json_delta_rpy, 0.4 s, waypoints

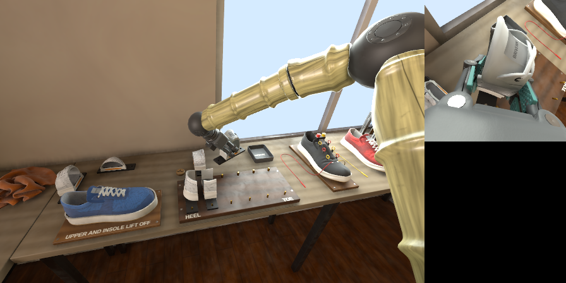R 795 9 100, 46 -46 -76, -70 -71 0, 49. Camera 139 10 565, 83 9 -55, 11 -99 0

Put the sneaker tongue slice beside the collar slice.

{"arm": {"position": {"x": -69.4, "y": -2.2, "z": 20.6}, "rotation": {"roll": 0.0, "pitch": 0.2, "yaw": 27.3}, "grip": 0.35}}
